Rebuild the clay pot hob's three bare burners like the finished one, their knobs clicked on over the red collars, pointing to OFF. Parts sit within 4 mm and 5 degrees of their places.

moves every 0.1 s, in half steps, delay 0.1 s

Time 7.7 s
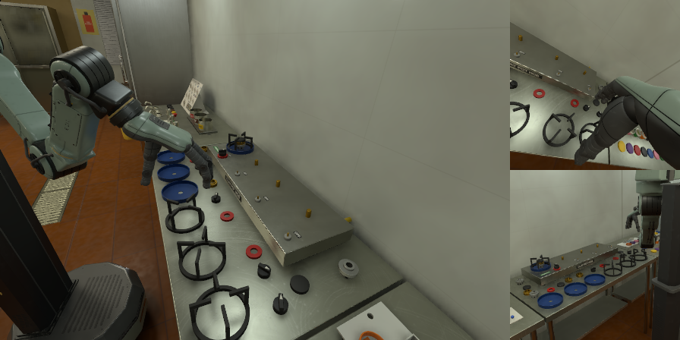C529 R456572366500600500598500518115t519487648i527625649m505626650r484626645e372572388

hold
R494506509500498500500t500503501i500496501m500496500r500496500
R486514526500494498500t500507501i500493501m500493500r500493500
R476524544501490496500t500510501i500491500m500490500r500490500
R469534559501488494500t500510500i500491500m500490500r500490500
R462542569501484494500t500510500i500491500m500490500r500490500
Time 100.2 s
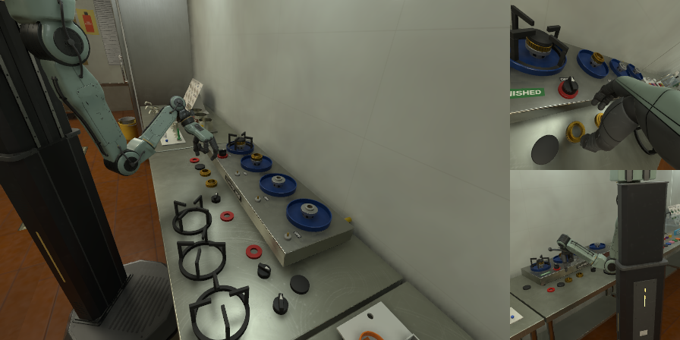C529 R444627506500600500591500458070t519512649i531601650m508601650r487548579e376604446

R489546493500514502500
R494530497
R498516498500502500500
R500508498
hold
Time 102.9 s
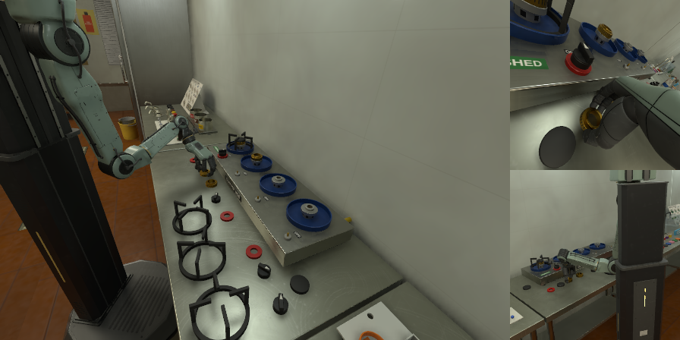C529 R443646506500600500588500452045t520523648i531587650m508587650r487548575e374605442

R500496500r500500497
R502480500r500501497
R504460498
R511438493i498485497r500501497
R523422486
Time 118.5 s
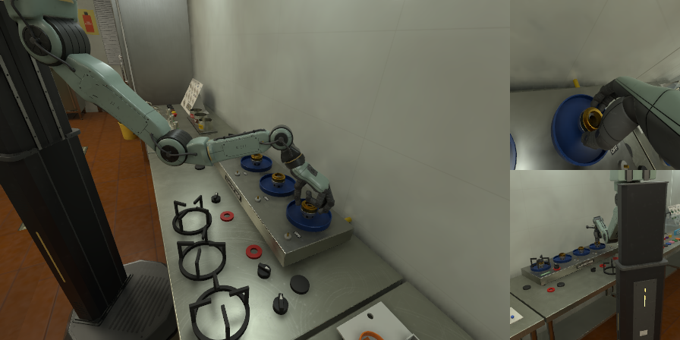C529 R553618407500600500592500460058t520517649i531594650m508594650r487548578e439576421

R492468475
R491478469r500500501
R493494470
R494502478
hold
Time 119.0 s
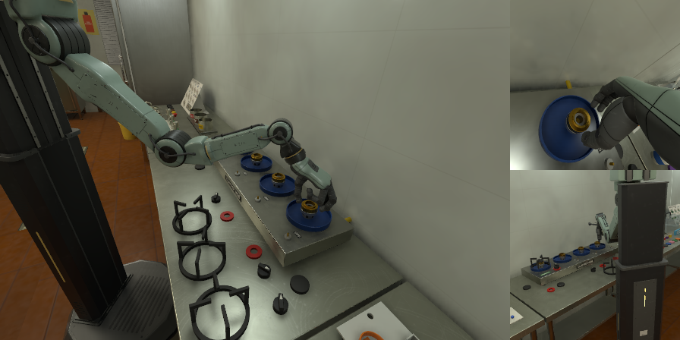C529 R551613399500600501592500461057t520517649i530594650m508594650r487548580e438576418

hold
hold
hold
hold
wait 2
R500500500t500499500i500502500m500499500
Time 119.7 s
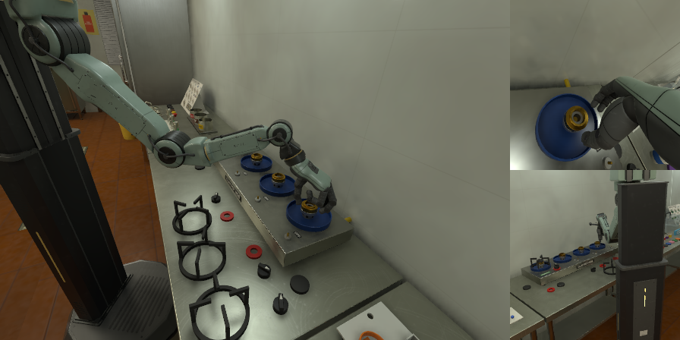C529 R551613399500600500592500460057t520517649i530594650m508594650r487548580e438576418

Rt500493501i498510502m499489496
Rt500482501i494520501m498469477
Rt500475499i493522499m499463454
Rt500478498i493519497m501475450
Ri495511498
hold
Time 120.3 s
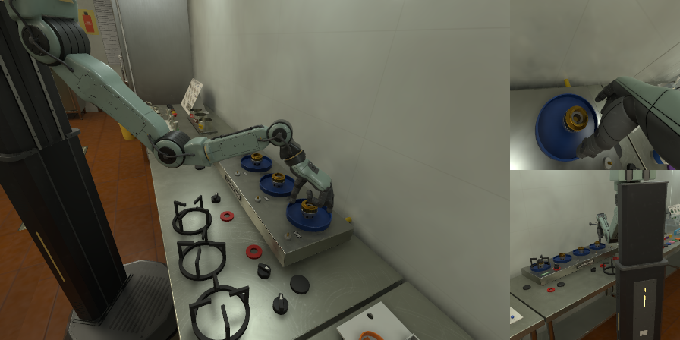C529 R551613399500600500592500460080t519489648i522623649m507553597r487548580e438576418

Rm501499496
hold
hold
hold
hold
R496504482t500508501i499496501
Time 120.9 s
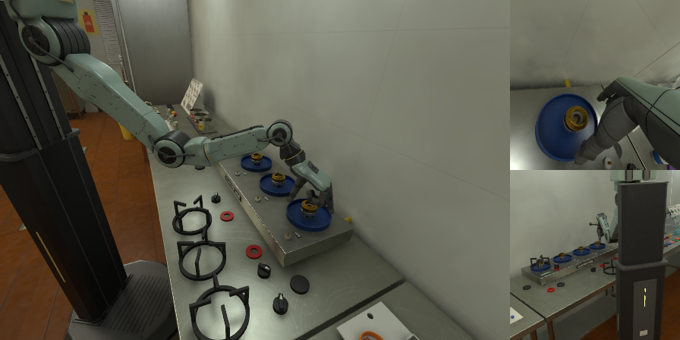C529 R551613399500600500592500460081t519487647i520623649m508552590r487548580e438576418

R491506461t500511501i499493501
R483510441t500512501i500491501
R480510425t500511500i500493499
R477512414t500511500
R474514410t500510499i500499498
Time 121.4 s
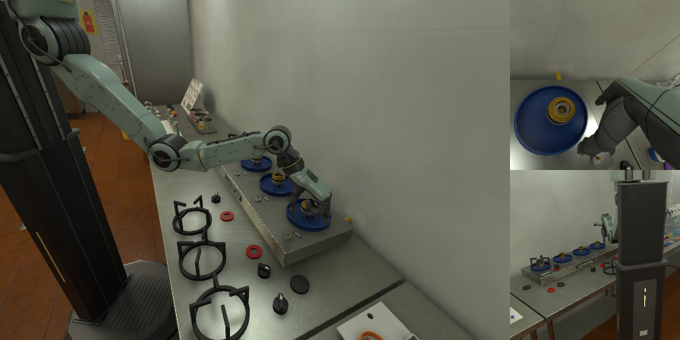C529 R546616382500600501592500461056t520505649i520608651m508552590r487548580e435578410

R474518410498498500500t500509494i500497499
R476522410t500506494i500493500
R476530412i500491495
R477538416t500499500i500490490
R480548433t500502496i500496494
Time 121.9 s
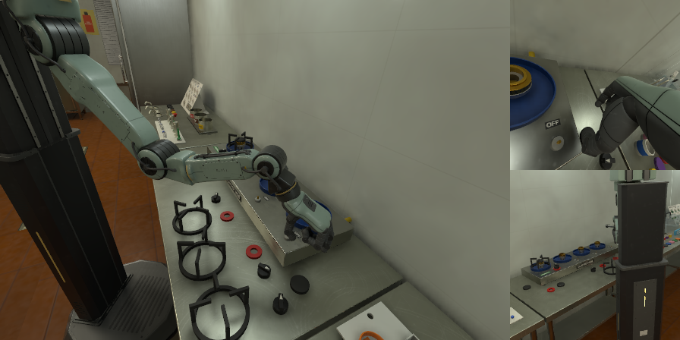C529 R540622360500600500592500461041t520515643i520599647m508552590r487548580e432578399

R486554453t500504497i500500501
R492552473t500511495i500493501m500500497r500501498
R497542488t500502499i500497499m500500499r500501500
R500528496t500505499i501492497m500500498r500500498
R500514498t501510499i502489497m500500496r500500496
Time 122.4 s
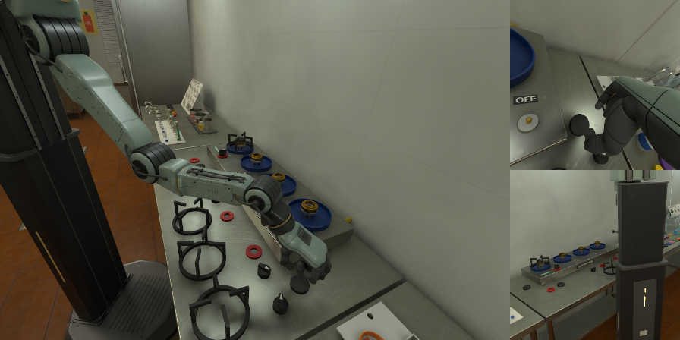C529 R537636350500600500592500461031t520522639i520591642m508552588r487549579e431577396

R500504500t501512498i502488497
R498502500t499491500i499509498m500500503r500500503
Rt499486501i498514500
R500500500
Rr500500501
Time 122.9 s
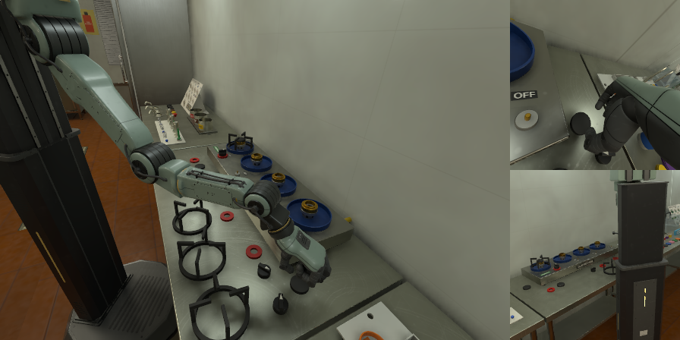C529 R537636350500600500592500461037t520518639i520595640m508552589r487549580e430578396

Rt498499500
R500502500
R500510504t501500500
R503520506
R503532508t501500500
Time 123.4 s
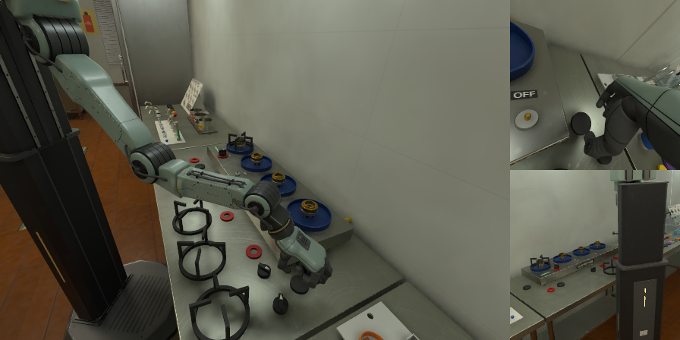C529 R538639351500600500592500461038t520517639i520596640m508552589r487549580e431578396

R503538508
R503538506
R502530502
R500524500
R498518500
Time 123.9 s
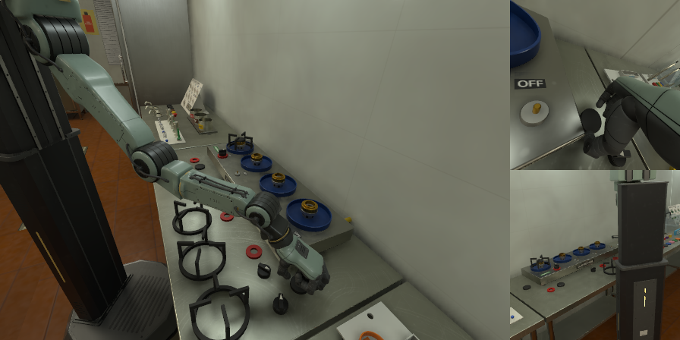C529 R538647352500600500592500461038t520517639i520596640m508552589r487549580e432576396

R498512500
R498510500t501502497i501499497
R500516500t502505492i502495492
R500520500t502505492i502495492
R500516500t500502497i501495494
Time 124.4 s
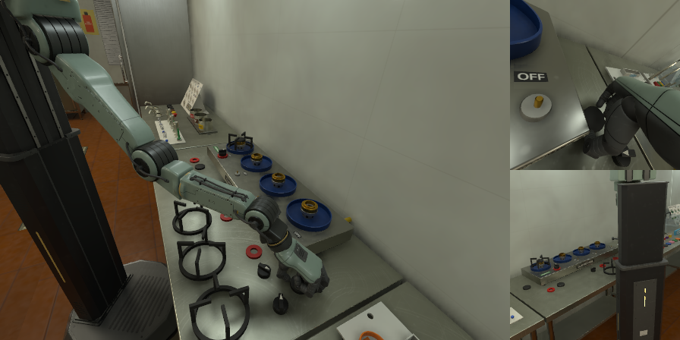C529 R538650352500600500592500461032t521521633i521592634m508552589r487549580e432576396

R498512502t500502502i500497501
R498512502t500507502i501492501m500500497r500500497
Rt501513500i502486499m500500496r500500496
Rt501515498i502485497m500500496
Rt501515496i502485495m500500496r500500497
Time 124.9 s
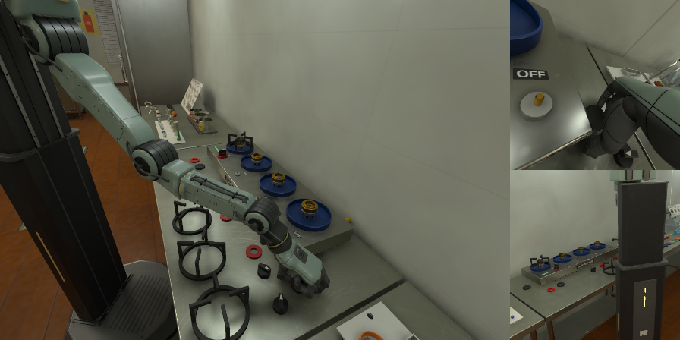C529 R538650352500600500592500461030t521522632i522590633m508552586r487549576e433575395

Rm500500496r500500497
Rm500500496r500500497
R496510502i502486496m500500496r500501497
R496492502m500500496r500501497
R498468502
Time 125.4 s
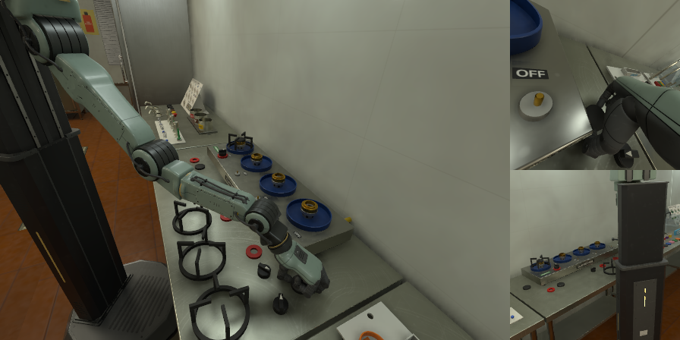C529 R538650352500600500592500461030t521522632i522590632m508553579r487550571e432576396

R502432504m500501497r500501497
R503410512
R507404530
R512410547r500501499
R520428571
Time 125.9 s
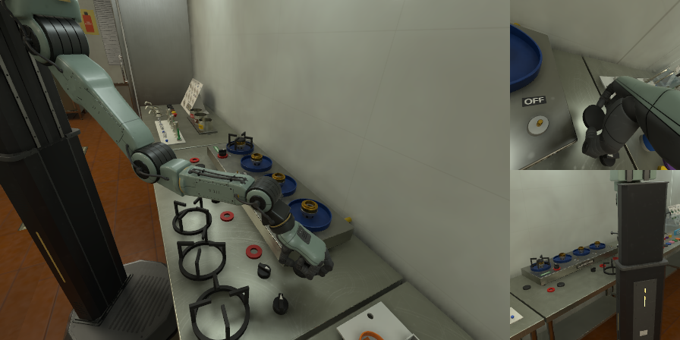C529 R539628358500600499592499461030t521522632i522590632m508553576r487551568e431579399

R524446590
R524456598
R527460600
R527462600
R526464598
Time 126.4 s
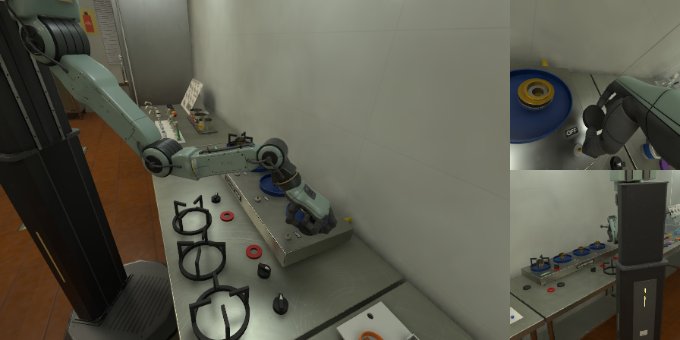C529 R546616384500600499592500461030t521522632i522590632m508554576r487551568e435578411

R524472592
R523482584
R518496565
R512508545502500500500
R506512524
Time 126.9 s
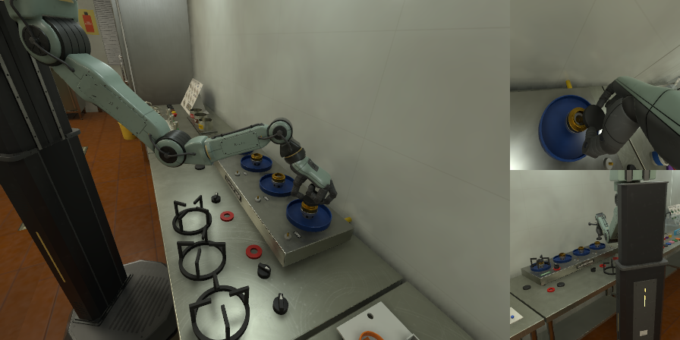C529 R552613405500600500592500461030t521522632i522590632m508554576r487551568e439576420

R503508510
R500504504
hold
hold
R500500500
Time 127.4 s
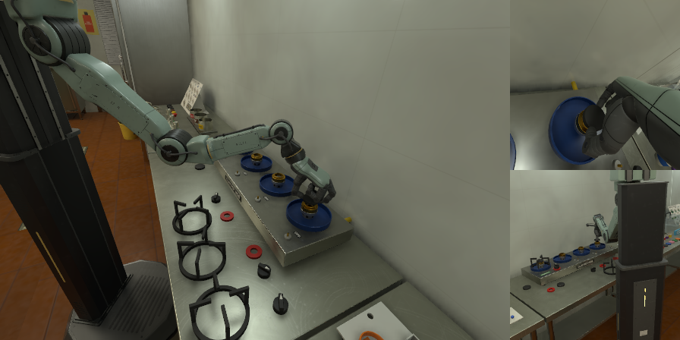C529 R552615406500600500592500461030t521522632i522590632m508554576r487551568e439576421

hold
hold
R498504498
R498508498
R500514498
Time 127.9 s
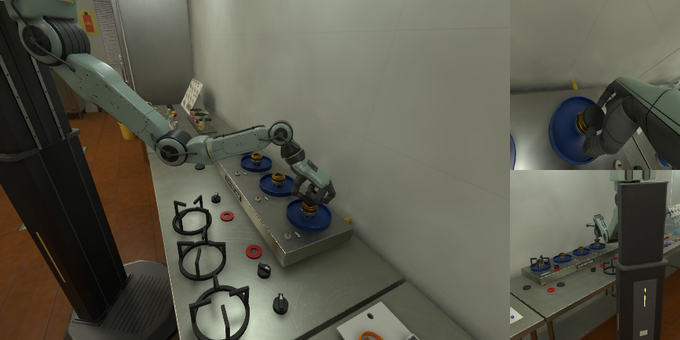C529 R552616406500600500592500461030t521522632i522590632m508554576r487551568e439576421

R500516500
R500514500
R500510500
R500506500
R498502500
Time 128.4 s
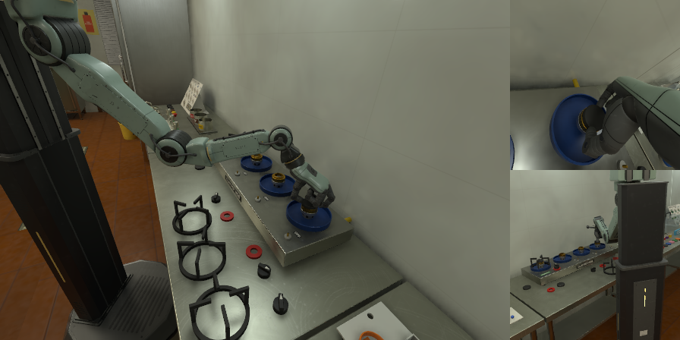C529 R552619406500600500592500461030t521522632i522590632m508554576r487551568e438577421

Rt503515496i502487496m500501500
hold
hold
Rt500508499i501493499
R500498500t499500500i500499500m500499500
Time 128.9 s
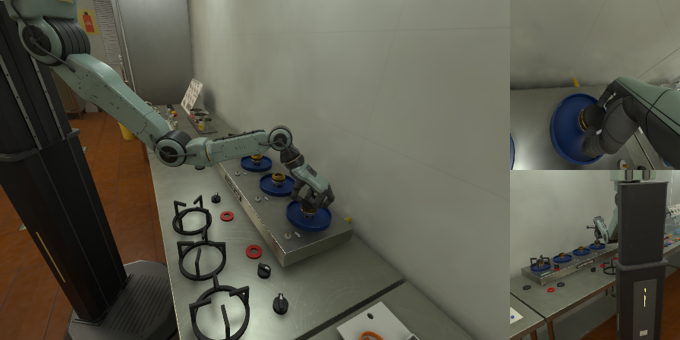C529 R552619406500600500592500461031t522522632i521590633m508554576r487551568e438577421

R500494500t499499501i500500501
R500492500t498499502i500500502
R500490500t498500503i499500503
R500490500t497500503i499501503
Rt499499504i499503505
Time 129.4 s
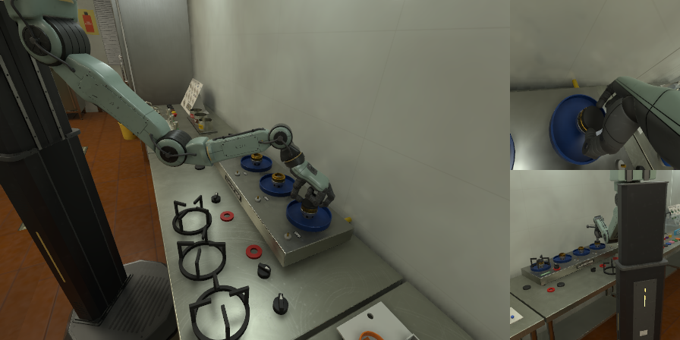C529 R552617406500600500592500461033t519520635i521592636m508553576r487551568e438577421

R500498500t500498503m500499504r500499504
Rt501497502i500502502m500499508r500499506
Ri500501500m500498509r500499506
R498496502t500499501m500500507r500499506
R493482507500498500500m500501505r500498505
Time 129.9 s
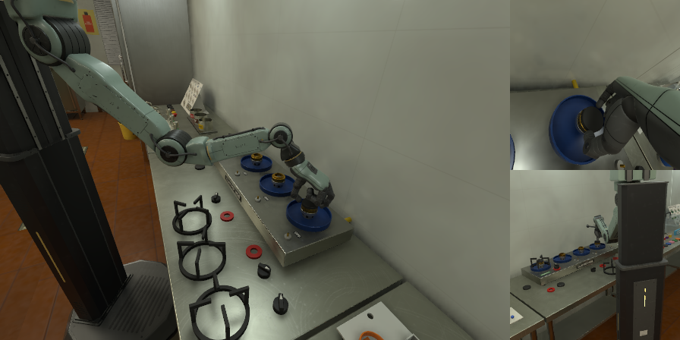C529 R552616406500600500592500461037t520517639i520595640m508552587r487549576e438577421

R483468515m500501503r500499504
R467464535500496500500m500500502
R448468555500492500500
R436482568500488500500r500500501
R428496574500486502500
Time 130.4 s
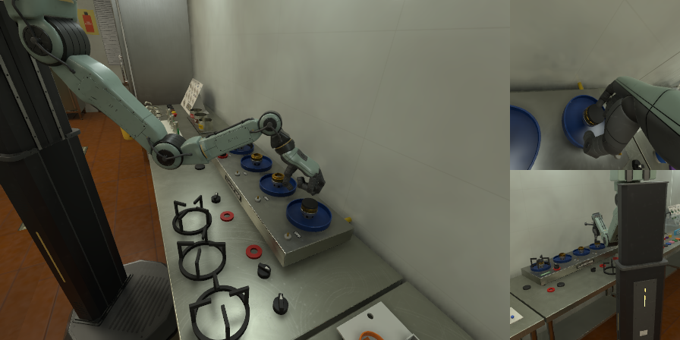C529 R541609417501600500594499467037t520517639i520595640m508552589r487549579e431584425

R426506577500486502500
R426508577500486502500
R426506579500486502500
R426506579500484502500
R424508577500484502500
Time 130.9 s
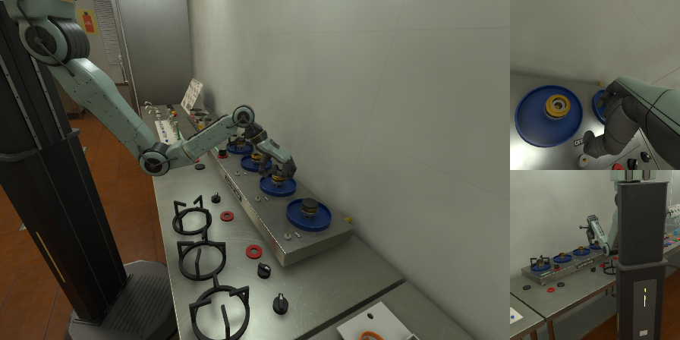C529 R519610441501600499598499482037t520517639i520595640m508552589r487549580e415594432

R424508577500484502500
R426506579502482502500
R426506579502480504500
R426508577500480504500
R426506579500480502500
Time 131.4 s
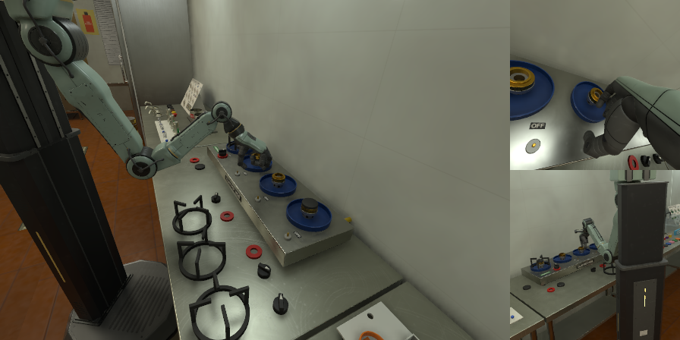C529 R500612460501600500600499497037t520517639i520595640m508552589r487549580e400601436

R424506579500478502500
R424506577500478502500
R426506577502478502500
R426508579502476502500
R426508579500476502500
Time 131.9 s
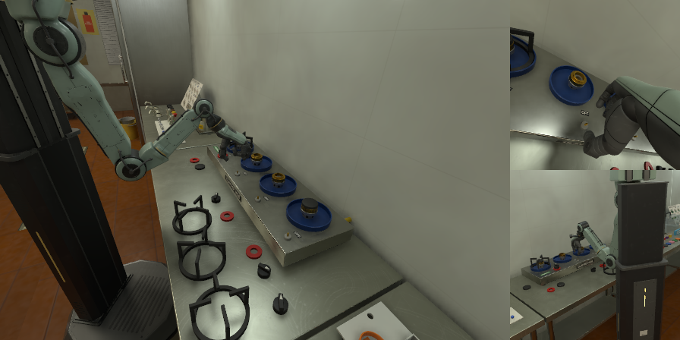C529 R480613481501600500598499518037t520517639i520595640m508552589r487549580e387604438

R426506577500474502500
R426506577502474502500
R426506579502474502500
R426506579500474502500
R426508577500474502500
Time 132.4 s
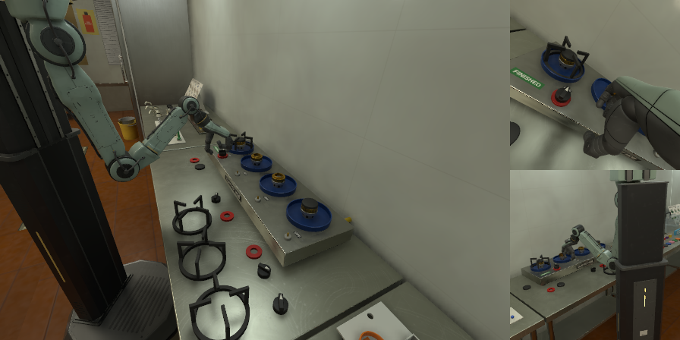C529 R459615502501600499591500541037t520517639i520595640m508552589r487549580e380605439

R426512577502474502500
R426518577502474500500
R430530574502474500500
R432542570502476502500
R434548570502476502500
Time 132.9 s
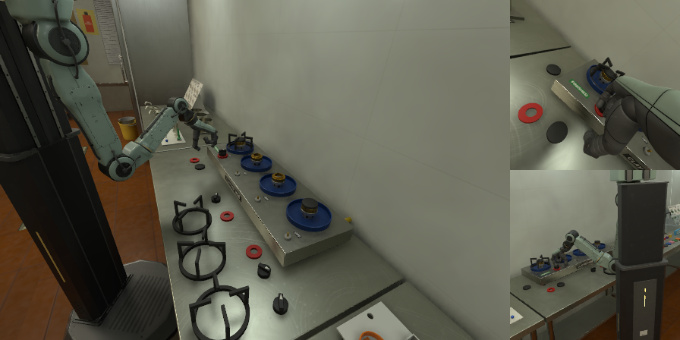C529 R439621522501600499579500561037t520517639i520595640m508552589r487549580e375606439

R436550570502476502500
R439546563502480502500
R446542555502482502500
R461538541502486500500
R476534528502492500500
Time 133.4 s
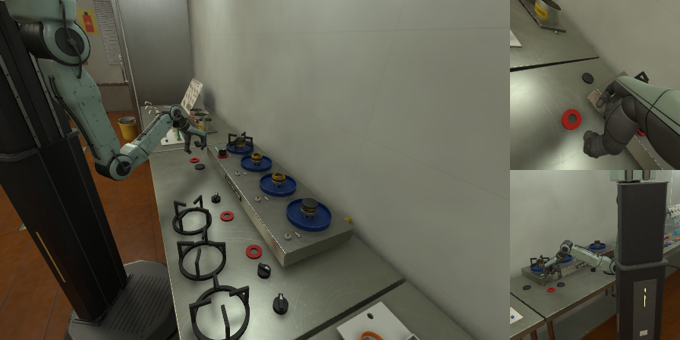C529 R424633538501600500567500574037t520517639i520595640m508552589r487549580e373606440

R487524515500496500500
R495514506
R498506502
hold
R500500500
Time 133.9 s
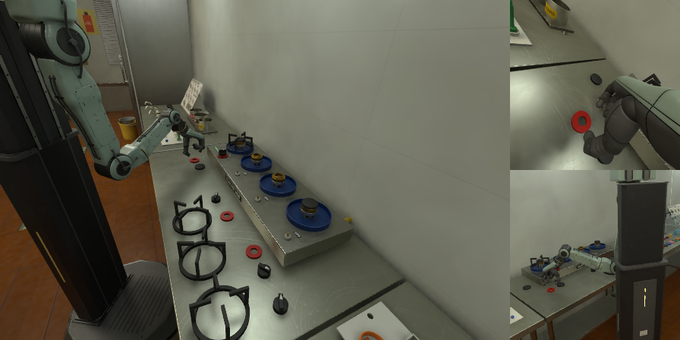C529 R422637540501600499566500576037t520517639i520595640m508552589r487549580e372606440

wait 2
R498510502
R496520504
R494532504502500502500
R495538506
R498536504
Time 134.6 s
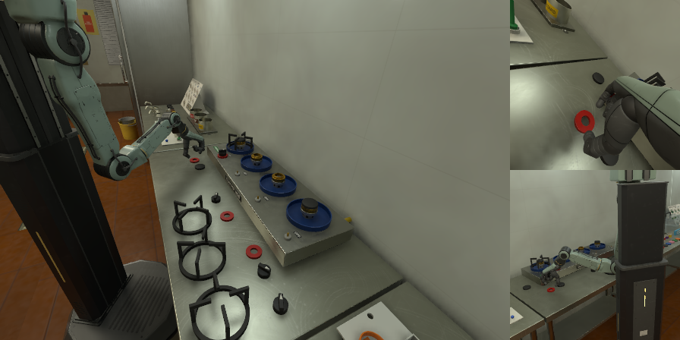C529 R422643541500600500566500575037t520517639i520595640m508552589r487549580e372606439

R500528502
R498522500
R498516500
R500512498
R500512498t501501497i500499497
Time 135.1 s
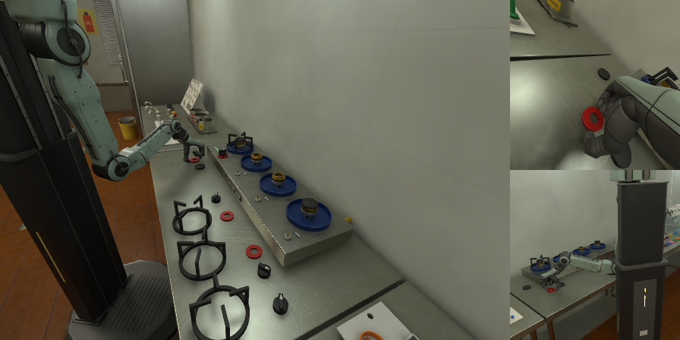C529 R421648542500600500566500576037t519517638i520595640m508552589r487549580e371606438

R500514500t502505492i501496492
R502516500t502505492i502495492
R502514500t502505494i501495495
R500510500t501504497i501495498
Rt500499502i500501500
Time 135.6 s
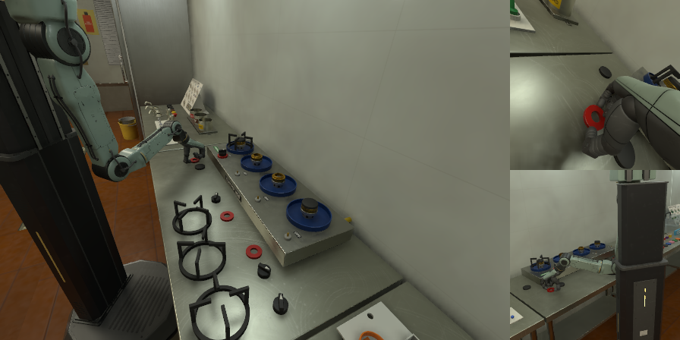C529 R422651542500600501566500575028t522523629i522589630m508552589r487549580e371606438

Rt499501503i500497500m500500499r500500499
Rt500505502i501493499m500500496r500500496
Rt500508500i501490497
Rm500500496r500500496
Rt501509496i501491497m500500496r500500497
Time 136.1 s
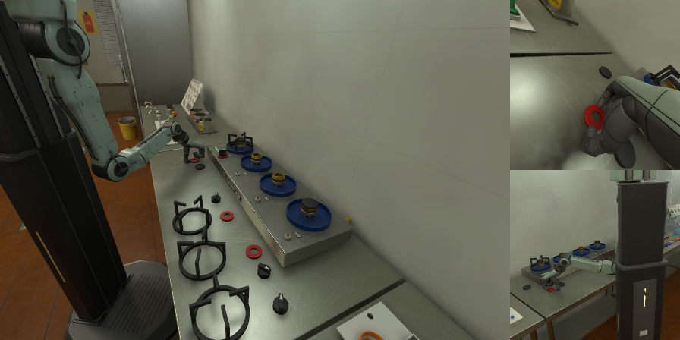C529 R421651542500600500566500575027t521524630i522588630m508552585r487549576e371606438

R500504498m500500496r500500497
R502486498m500500496r500501497
R504462496m500500496r500501497
R509436489500504500500
R518422480500508500500m500501497r500501497
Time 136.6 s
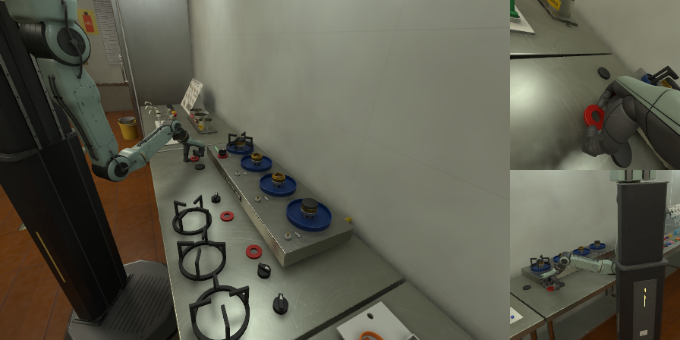C529 R422646541500600500566500575026t522524629i522588630m508552579r487550571e371606438

R537426463500514500500
R554436445498520500500
R561446437498524500500m500501499r500501498
R564452432498526500500
R566456430498528500500
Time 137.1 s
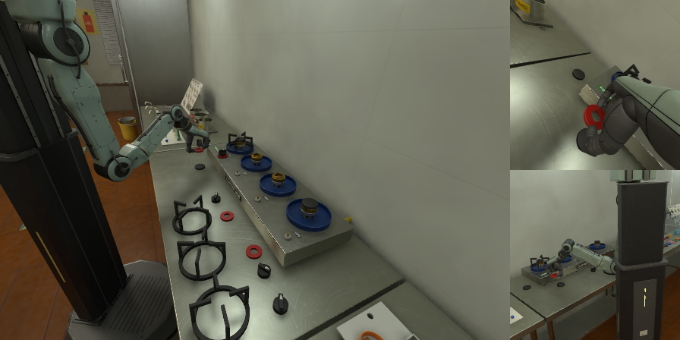C529 R434628528500600501578500563027t522524629i522588630m508554576r487551568e373606438

R566460430498530500500
R568470430498530500500
R572480428498530498500
R574490423498532498500
R574498423498532500500
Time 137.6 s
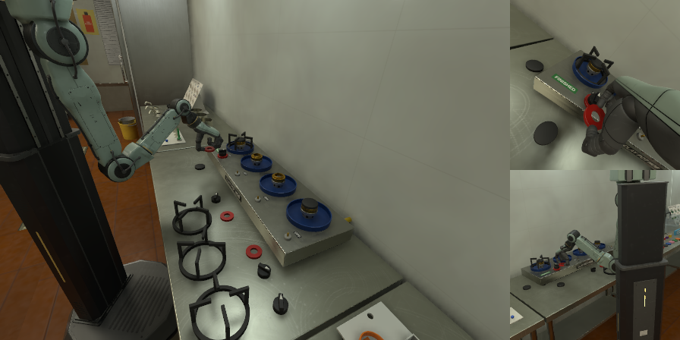C529 R453620509500600501592500539027t522524629i522588630m508554576r487551567e377605438

R574502423498532500500
R572504424498532498500
R572504424498532498500
R572504426498530498500
R568504430500528498500
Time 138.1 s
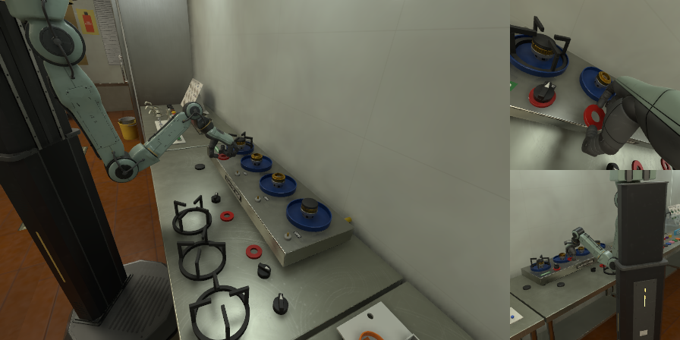C529 R475620486499600501600501508027t522524629i522588630m508554576r487551567e383605438

R559506437500524498500
R546510452498518498500
R532514469498514498500
R517516483
R507512491
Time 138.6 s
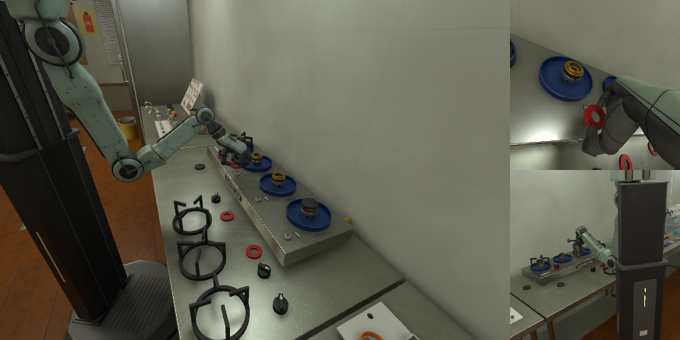C529 R486623474500600501600500492027t522524629i522588630m508554576r487551567e387604437

R502506498
R500502500500502500500
hold
R500500500
hold
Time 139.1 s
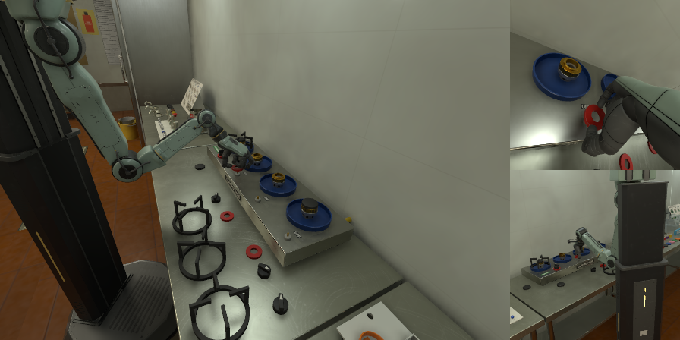C529 R486624474500600500600500491027t522524629i522588630m508554576r487551567e386604437

hold
R500504500
R500510500
R500514500
R500516500
R500520500
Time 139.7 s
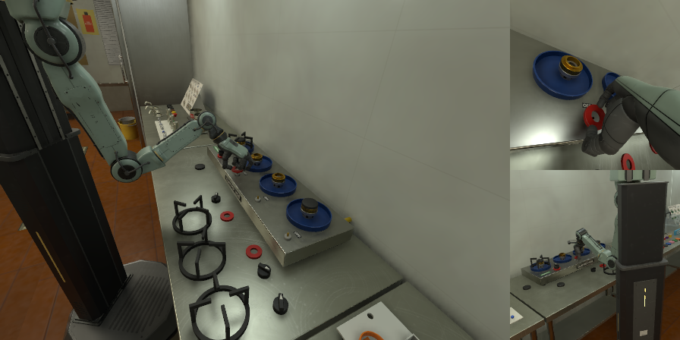C529 R486628474500600500600500491027t522524629i522588630m508554576r487551567e385604437

R500520500
R500518500
R500516500
R500514500
R500510500
